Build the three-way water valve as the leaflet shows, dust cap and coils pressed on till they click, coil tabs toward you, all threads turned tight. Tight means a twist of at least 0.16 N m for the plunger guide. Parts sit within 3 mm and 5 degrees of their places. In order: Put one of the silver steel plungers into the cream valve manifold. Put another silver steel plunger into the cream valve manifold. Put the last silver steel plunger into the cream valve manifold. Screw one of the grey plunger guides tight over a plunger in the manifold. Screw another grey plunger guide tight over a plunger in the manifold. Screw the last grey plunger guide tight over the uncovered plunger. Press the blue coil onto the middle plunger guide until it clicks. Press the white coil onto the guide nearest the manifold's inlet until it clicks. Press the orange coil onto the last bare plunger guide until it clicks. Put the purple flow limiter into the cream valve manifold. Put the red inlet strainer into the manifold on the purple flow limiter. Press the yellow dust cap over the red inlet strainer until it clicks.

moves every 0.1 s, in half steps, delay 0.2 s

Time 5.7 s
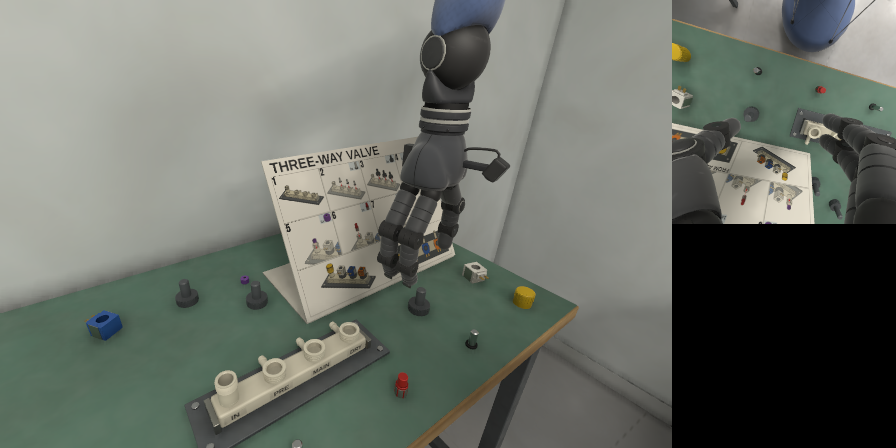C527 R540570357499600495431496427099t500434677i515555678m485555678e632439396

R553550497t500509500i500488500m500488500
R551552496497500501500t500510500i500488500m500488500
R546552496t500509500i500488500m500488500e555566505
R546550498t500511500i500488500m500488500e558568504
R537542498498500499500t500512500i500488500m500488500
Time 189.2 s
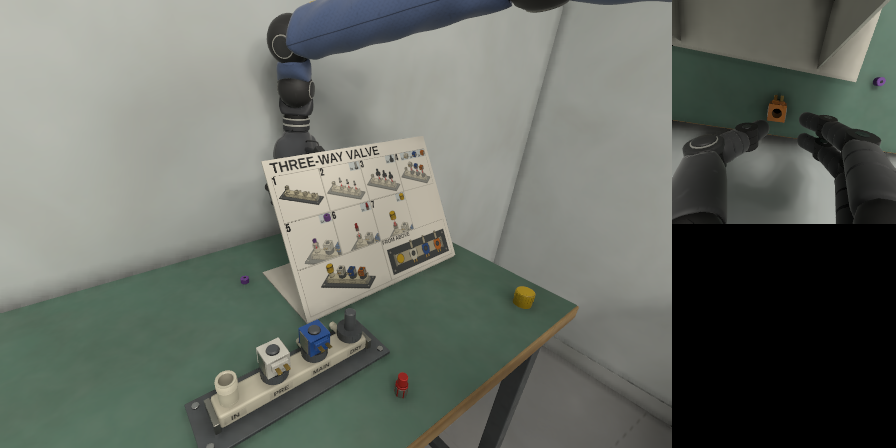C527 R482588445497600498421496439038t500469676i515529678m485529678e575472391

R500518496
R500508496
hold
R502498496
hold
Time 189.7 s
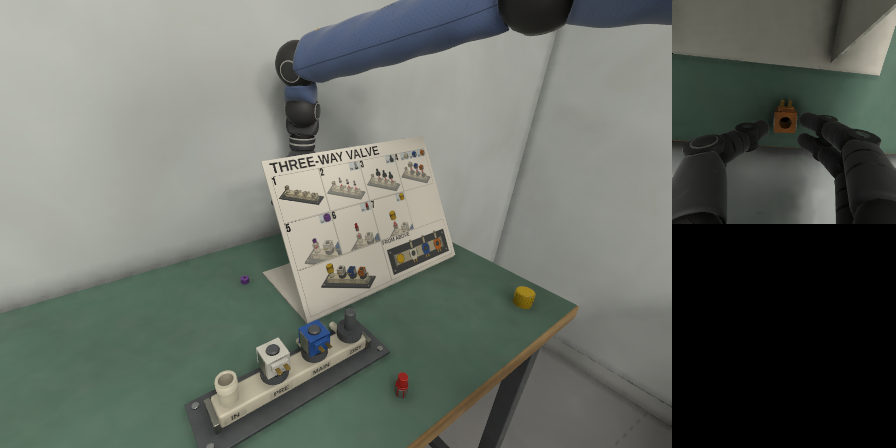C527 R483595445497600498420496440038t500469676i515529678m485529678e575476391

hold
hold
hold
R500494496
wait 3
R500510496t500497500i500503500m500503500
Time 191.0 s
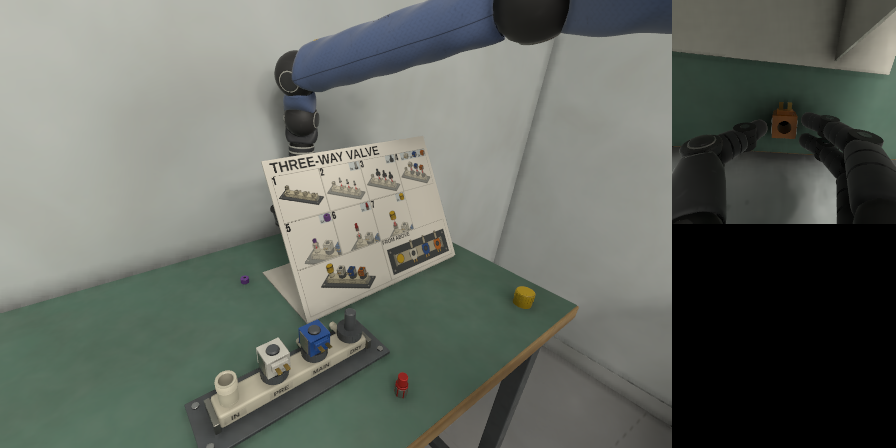C527 R482601445497600498420496440043t500466676i515532678m485532678e573480390

hold
hold
Rt500503500i500496500m500497500
Rt500504500i500495500m500496500
hold
Rt500504500i500495500m500496500
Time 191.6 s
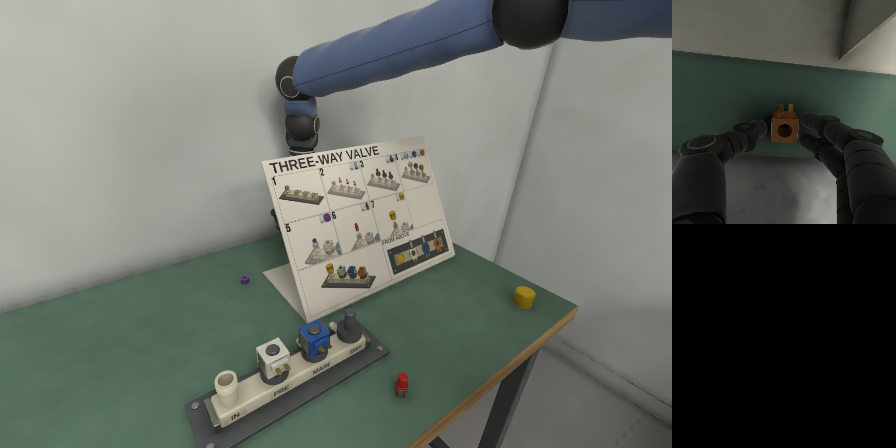C527 R482601445497600498420496440039t500468676i515529678m485530678e573481390

Rt500504500i500495500m500496500
Rt500504500i500495500m500496500
Rt500499500i500499500m500501500
Rt500509497i500492497m500494498
Rt500520493i500485495m500486496
Rt500527489i500480492m500480493
Ri500480493
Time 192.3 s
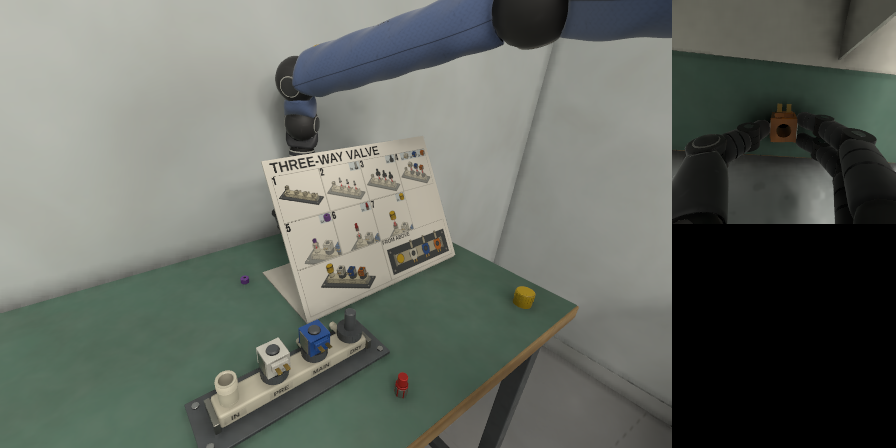C527 R482601445497600498420496440030t500473676i515525678m485526677e573481390

Ri500479493m500480494
hold
hold
R502476496
R500454496
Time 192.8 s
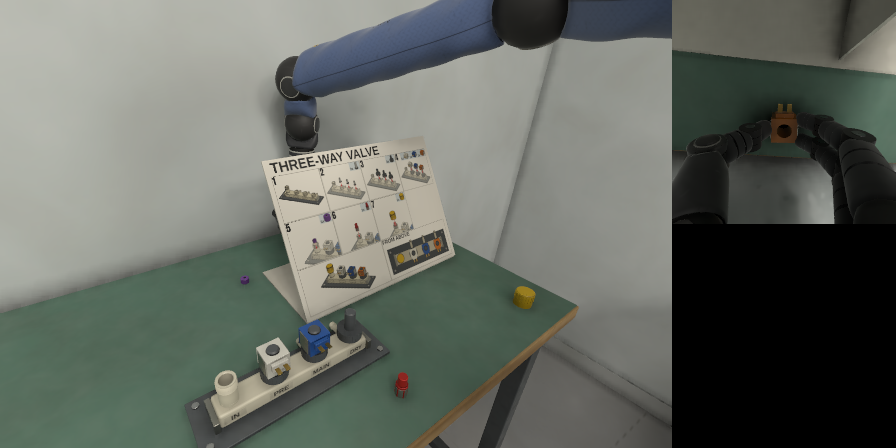C527 R482601445497600498420496440029t500474676i515525678m485525678e573481390

R493430492
R484418483
R462420468e459460480
R441430453e439456470
R426448441e427468462
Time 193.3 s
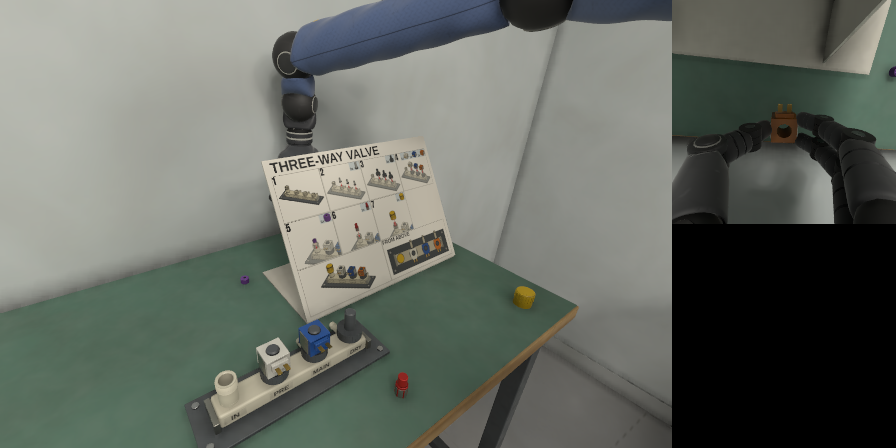C527 R480586443497600498420496440029t500474676i515524678m485525678e573470390

R420466436e421488457
R416478434
R417486432500502500500
R419492429500502500500
R421494425
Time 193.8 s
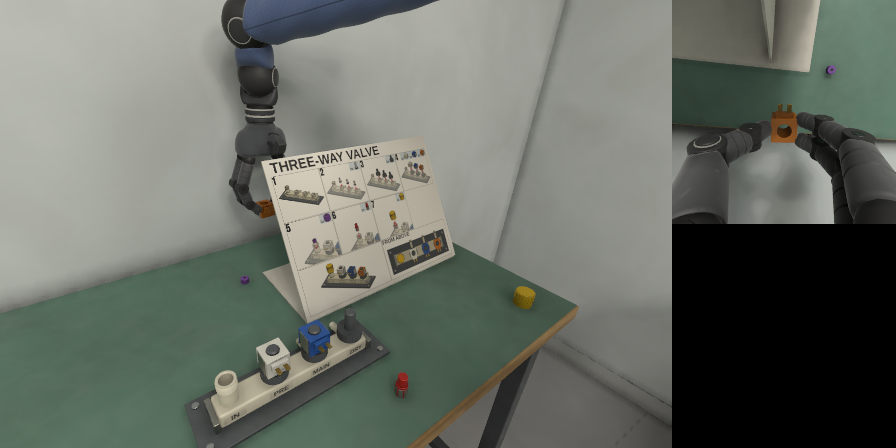C527 R458576427497600498420497440029t500474676i515524678m485525678e555465380

R429494418e431498450
R442496409e447486458
R462494401
R486496397
R514492400
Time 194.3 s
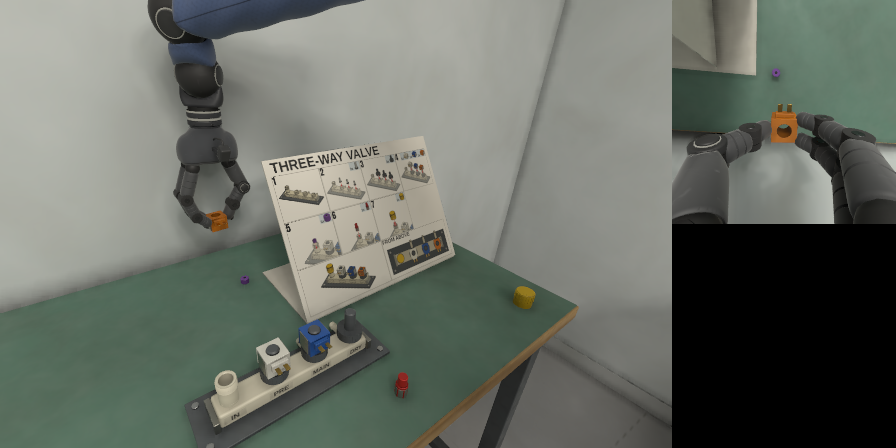C527 R438576402498600498420497441029t500474676i515525678m485525678e542463371

R538494401500502500500
R557494408e551496536
R569494414e557478535
R579496425e556468530
R586498431e561476530
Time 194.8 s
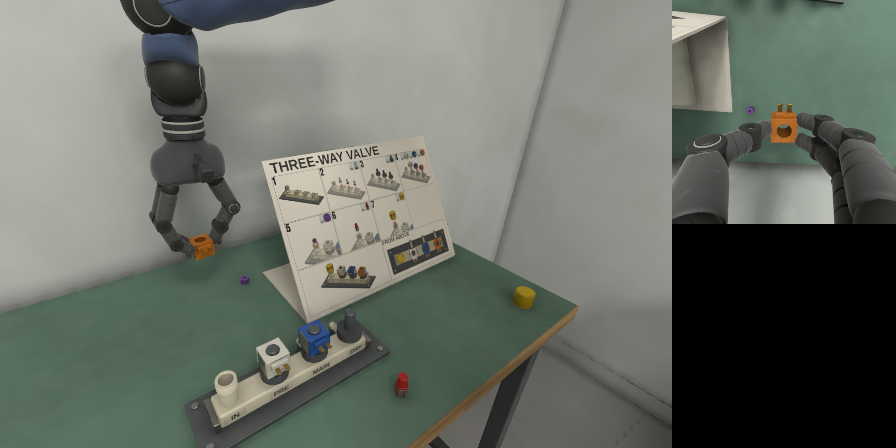C527 R446575379497600499419497441029t500474676i515525678m485525678e555457379

R592496441e568488534
R598496450e574496536
R603496459496502498500e576498535
R604496465
R604496469
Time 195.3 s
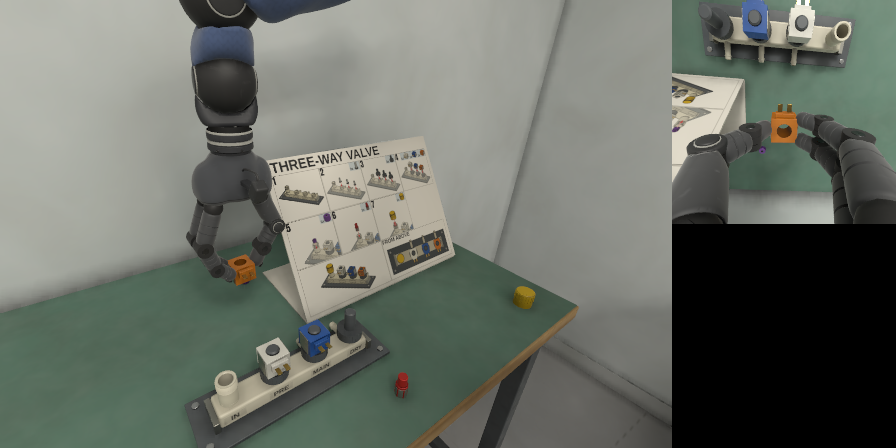C527 R471574362496600499419497441029t500474676i515525678m485525678e575452388

R604498475
R603500477e579506526
R596504478e573504520
R576508482e559508516
R554512486e541512511
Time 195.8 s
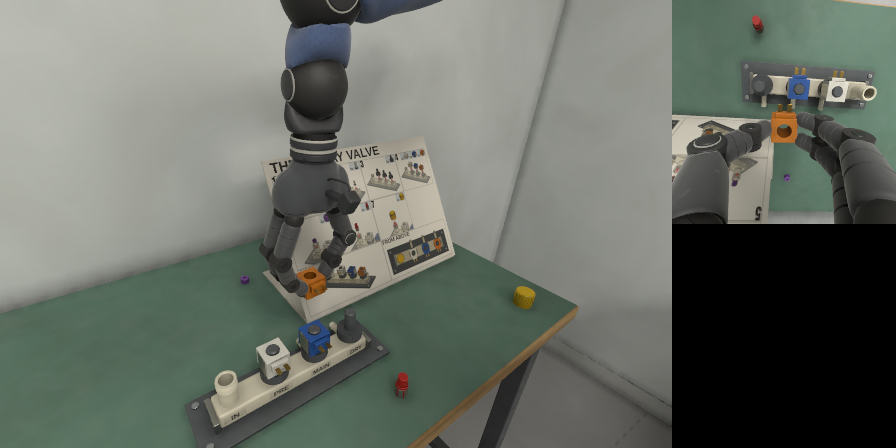C527 R499575355497600498419496442029t500474676i515524678m485525678e597452396

R533514492
R516514495
R504508497
hold
R502498496
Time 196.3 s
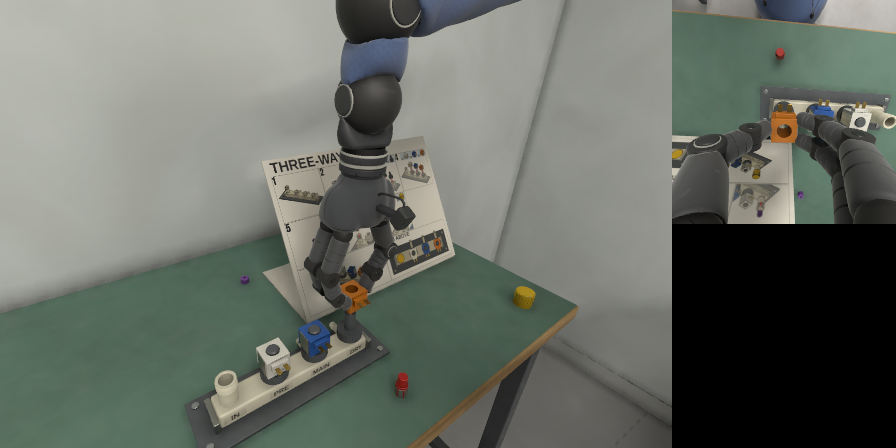C527 R510579353497600498419496442029t500474676i515524678m485525678e603455397

R502496496
hold
hold
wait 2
R499498497
hold
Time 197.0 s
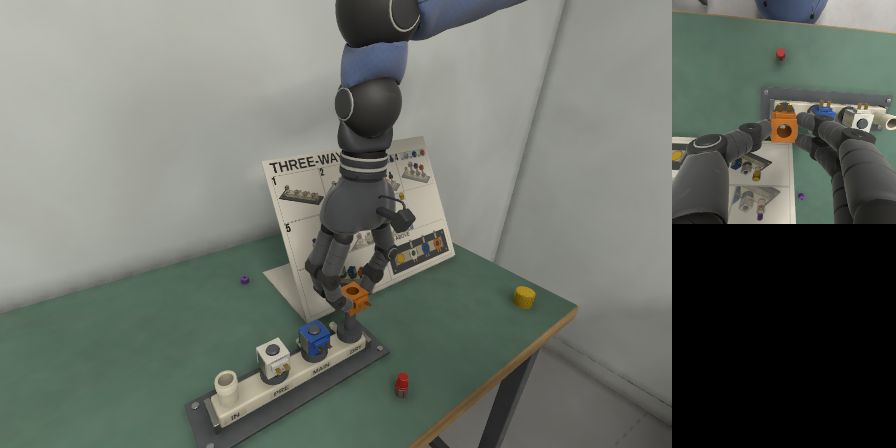C527 R510579353497600498419496442029t500474676i515524678m485525678e603455397

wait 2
R499500497500502500500
R498504495499506502500
R496506494499506502500
R498506495
R500508496
R502508496
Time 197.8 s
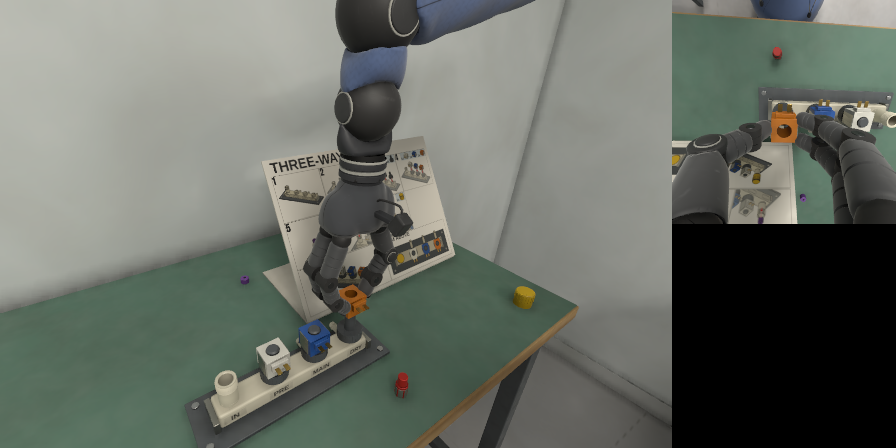C527 R509580352497600497417495445029t500474676i515524678m485525678e602456397

R501508498
R499508497
R499508497
R499508497
R500508496
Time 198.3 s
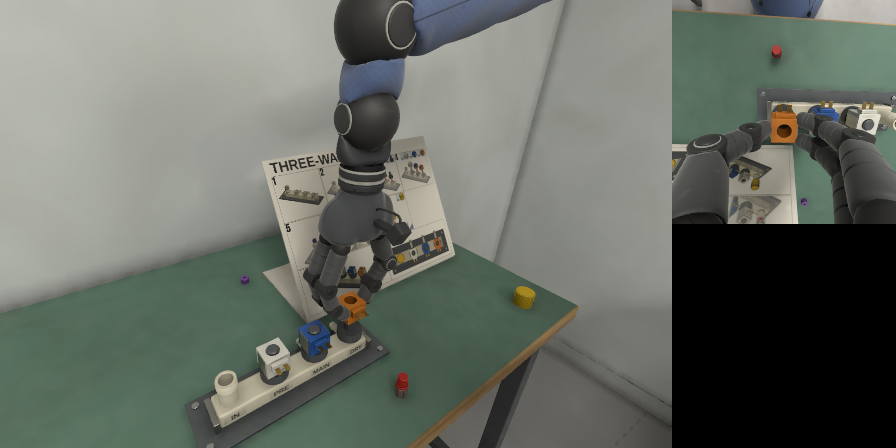C527 R509584352497600497417496445029t500474676i515524678m485525678e602459398

R500508496
R499508497
R499508497
R502508496
R502508496
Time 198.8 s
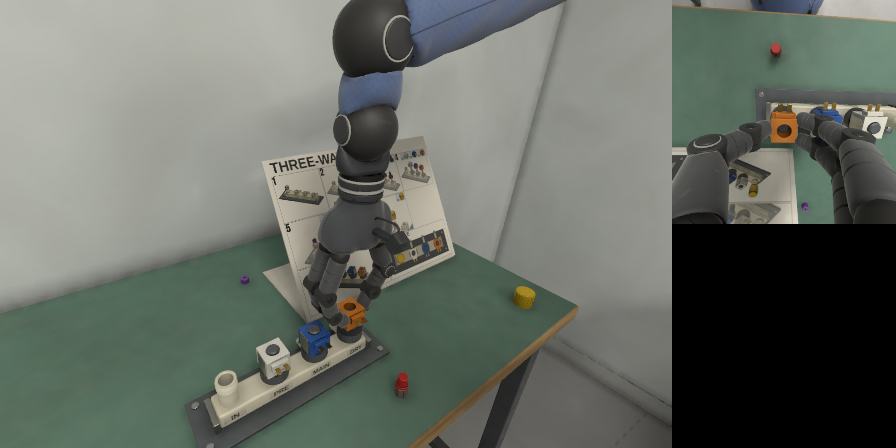C527 R509587352497600497417496445029t500474676i515524678m485525678e601461398

R499508497t500524490i500479492m500480492
R499506497e498500499
R499504497
R499506497
R499508497
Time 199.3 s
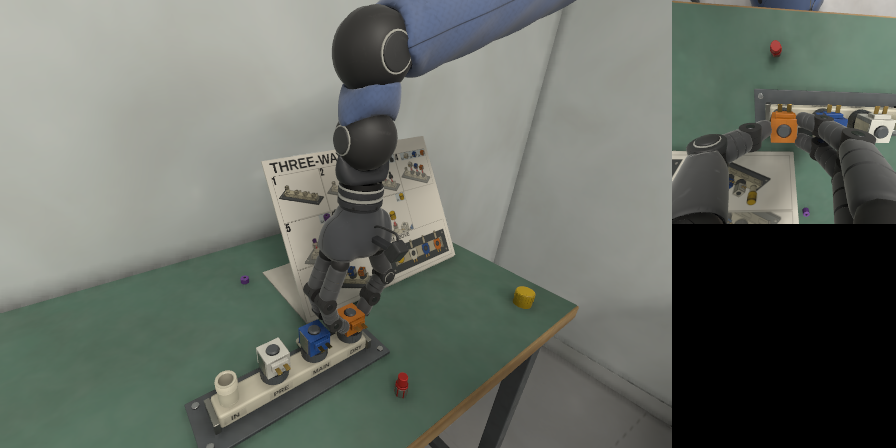C527 R509589352497600497417495445029t500473676i515524678m485525677e601461398

R499512497
R499514497
R501516498t500526490i500480493m500482494
R501520498
R499520497
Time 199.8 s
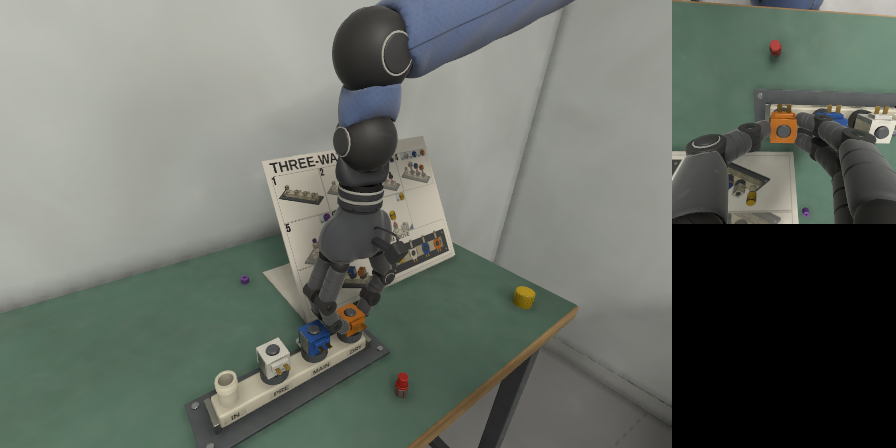C527 R509590352497600497417495445028t500473675i515524677m485524677e600462398

R499498497
hold
hold
hold
hold
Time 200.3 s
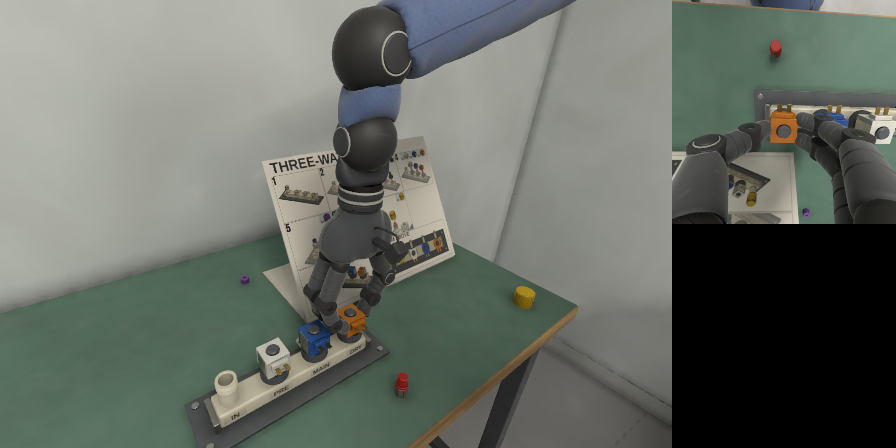C527 R509589352497600497417496445029t500473675i515524677m485525677e601462398

hold
R499496497
R499492497
hold
hold
R502496496
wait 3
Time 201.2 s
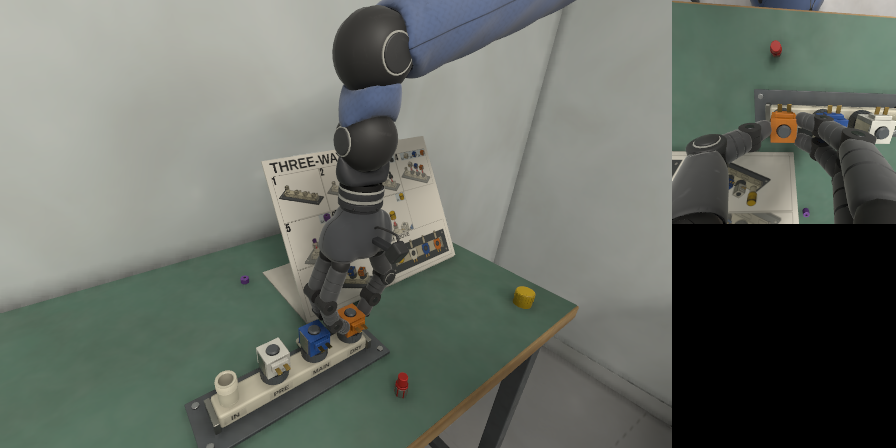C527 R509589352496600497417495445029t500473675i515524678m485525677e601462398

R499494497t500516495i500487496m500488497
R499492497500502500500t500503499i500498499m500498499
Rt500499500i500501500m500501500
R499494497500500500500t500498500i500502500m500502500
R499494497
R499492497
R499478497
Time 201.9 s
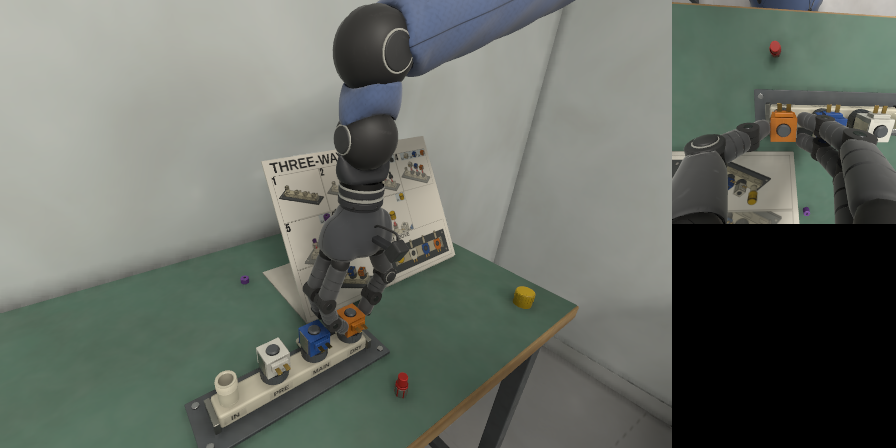C527 R509588352496600497416495445035t500470676i515527678m485527678e601461398

R497458496
R487438487t500501500i500502500
R469430476500498500500m500501500e477462488
R443448461501492498500t500499500i500502500m500502500e441464480
R420474445501484498500i500502500e410482474
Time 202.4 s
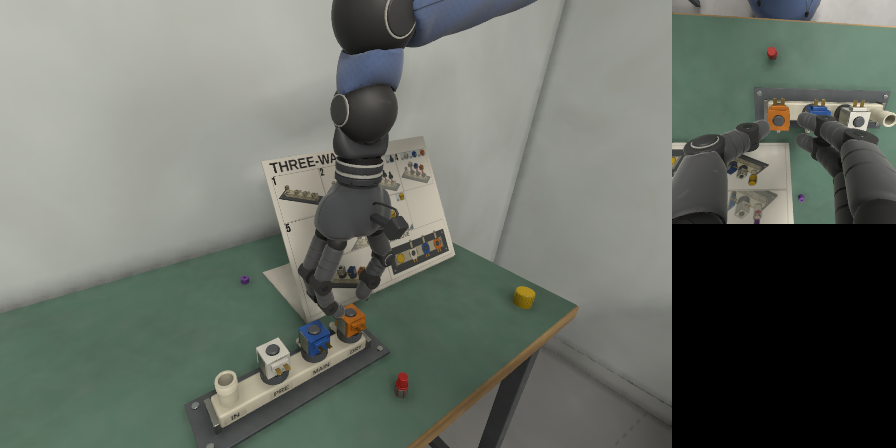C527 R506577350496600497417495445035t500471676i515528678m485527678e600454396

R408498441501468498500e397500469
R405512449502450501500e396500462
R406522469502440501500
R405522493502434501500
R412520521502434501500
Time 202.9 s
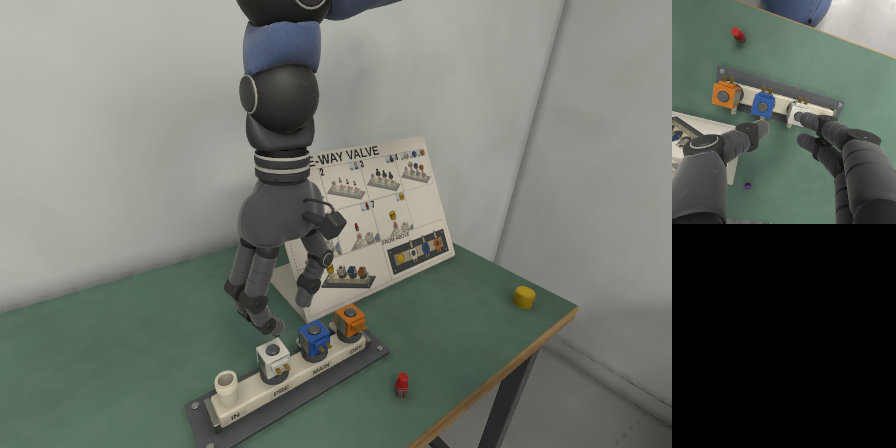C527 R479577338499600497447497415038t500469676i515530678m485529678e572452386

R420520541502434501500e442500469
R431520555501432503500e450496471
R437518565503432504500
R443516575504432502500
R446514578502432501500
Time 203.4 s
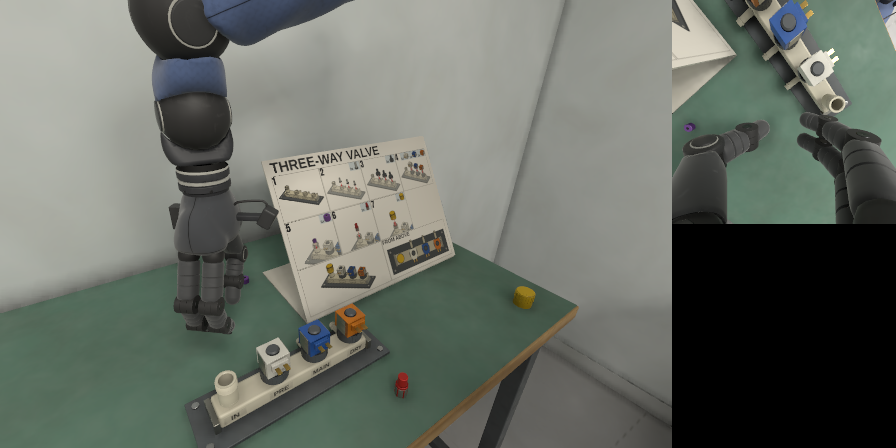C527 R460583350501600497503497400038t500469676i515530678m485529678e555451377

R450516583502434501500e459502471
R456518590501434503500
R467518598502438501500e471534486
R486520600502448501500e487558503
R516524595502468501500e513552520
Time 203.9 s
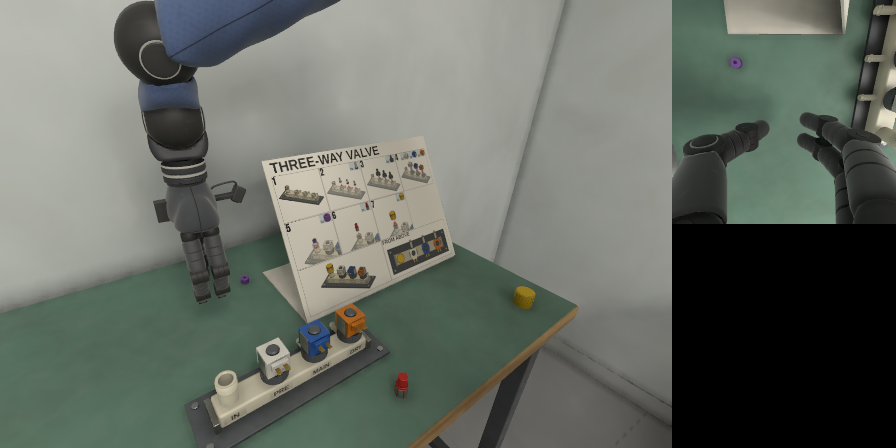C527 R446589377503600498565496424038t500469676i515530678m485529678e544453370

R539524584502484501500e529540528
R541524562e531544528
R530524539e518540518
R515520519e504528506
R506518505
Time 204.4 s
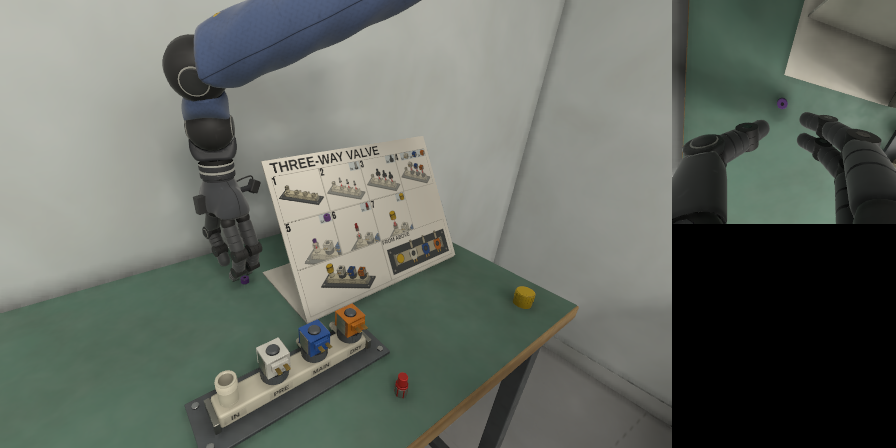C527 R454596395502600498574497432038t500469676i515530678m485529678e550463377

R501508498502500501500
R501502498
hold
hold
hold
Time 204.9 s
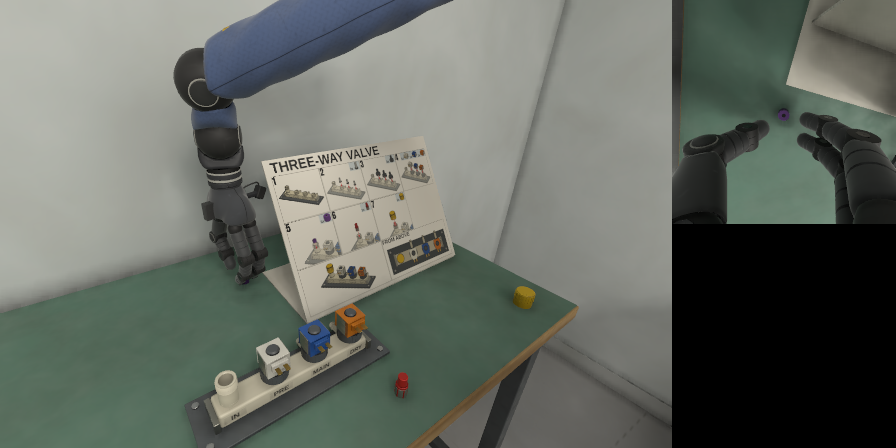C527 R454599396502600498574497432038t500469676i515530678m485529678e551465377

hold
R499500497t500504500i500495500m500496500
R503504499
R504506500i500495500
R504506502t500504500i500495500m500496500
R500508500i500496500m500496500
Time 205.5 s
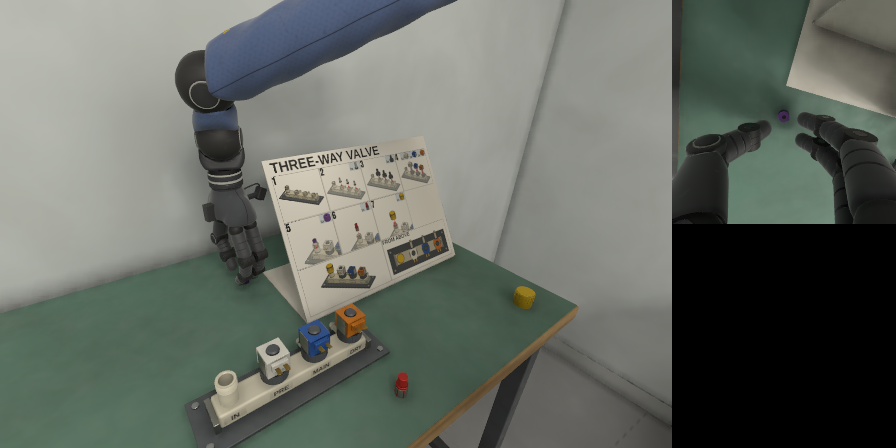C527 R455600396502600499574497432030t500473676i515525678m485525678e551466377

R499508497t500504500
R500508496t500503499i500497499
R502508496t500500501i500499500
R502508496t500503499i500497499m500497499
R501506498t500510497i500492498m500492498
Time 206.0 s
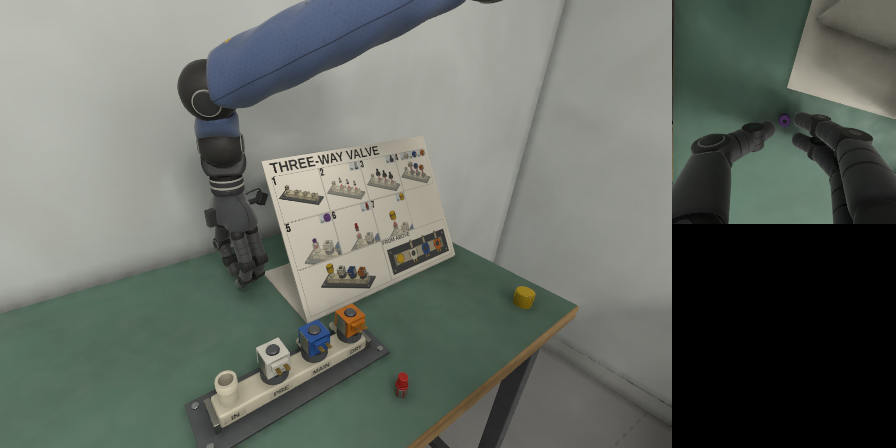C527 R455603396502600498574497432022t500477676i515521678m485522678e550468377

Rt500502500i500498500m500499500
Rt500505499i500496499m500496499
Rt500494503i500505502m500504502
Ri500505501
hold
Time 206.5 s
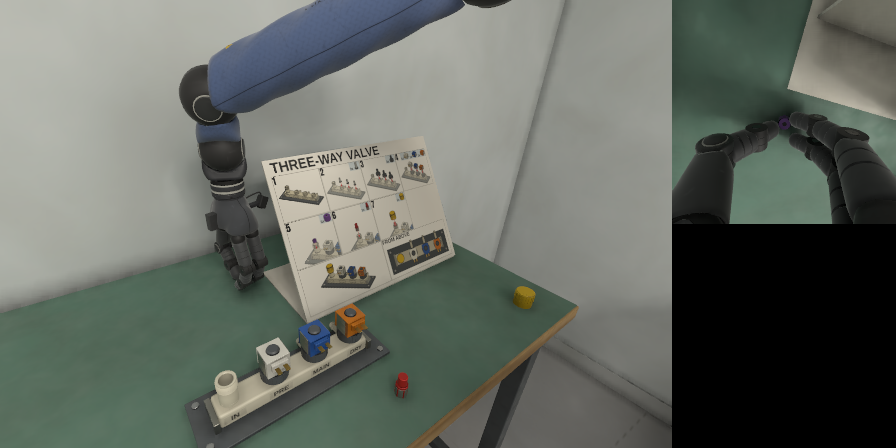C527 R455604397502600499574498432012t500482675i515517677m485518677e550469377

Rt500498500
Rt500502500i500499500m500499500
Rt500506500i500495500m500495500
hold
Rt500506500i500495500m500495500
Rt500506500i500495500m500494500
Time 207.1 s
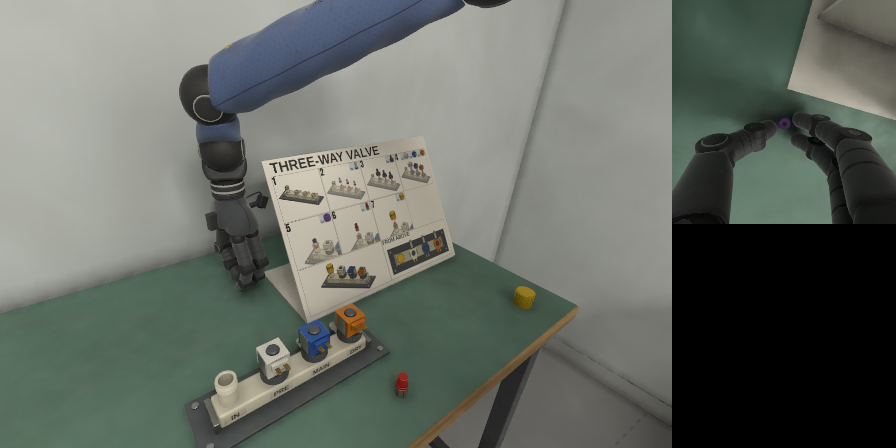C527 R455604397502600499574498432015t500481677i515518678m485518678e550469377

Rt500501500i500501500m500494500
Rt500500499i500500499m500494499
Ri500500499m500494500
Rt500505498i500496499m500499499
Rt500508498i500494499m500498499
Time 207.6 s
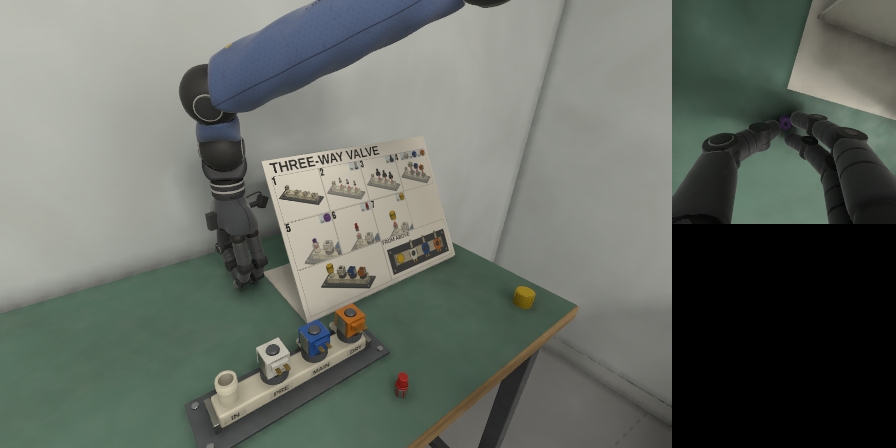C527 R455604397502600499574498432008t500484677i515518678m485510678e550469377

hold
Ri500494498
Rt500504499i500493498
hold
hold
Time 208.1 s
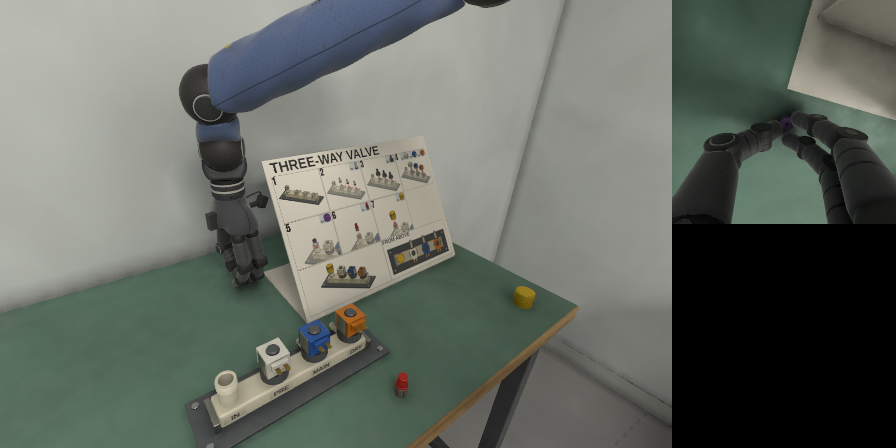C527 R455604397502600499574498432004t500487677i515518679m485508677e550469377

R498480495
R492462489
R470454474
R451458454e449488464
R448466430e444488459
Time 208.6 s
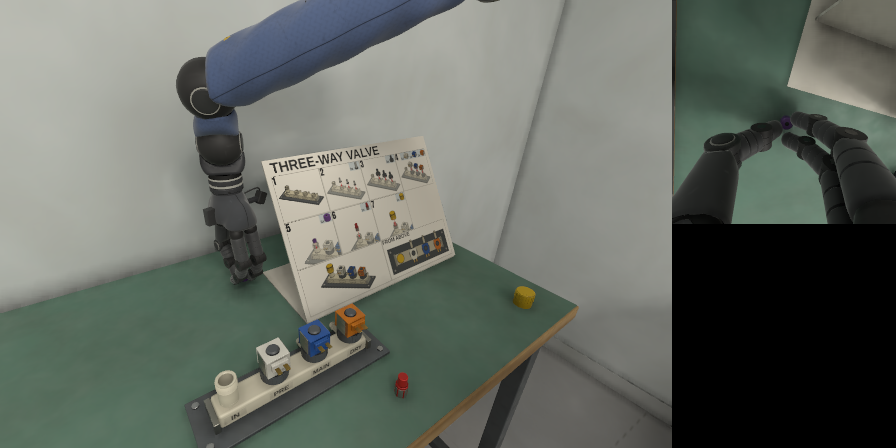C527 R453599395502600499574498432004t500487677i515518679m485508677e549466376

R457472412
R485476403
R510472402
R529474401
R538478401t500506498
